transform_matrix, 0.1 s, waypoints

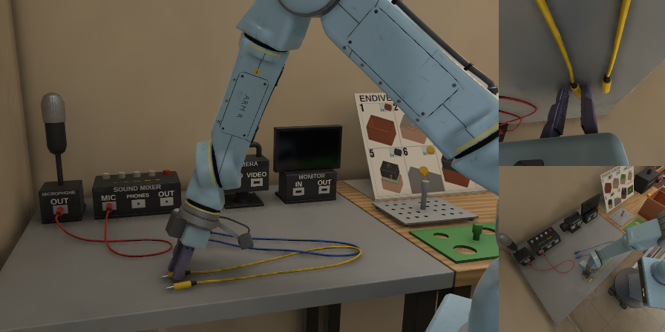R 568 91 15, 21 33 -92, -84 54 0, 21. Camera 62 598 372, 56 -79 -24, -82 -58 0
matrix: -0.499 -0.841 0.210 0.568 -0.774 0.541 0.329 0.091 -0.390 0.001 -0.921 0.015; gripper: 0.021

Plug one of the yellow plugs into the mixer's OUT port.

matrix: -0.498 -0.841 0.210 0.567 -0.774 0.541 0.329 0.091 -0.390 0.001 -0.921 0.015; gripper: 0.000
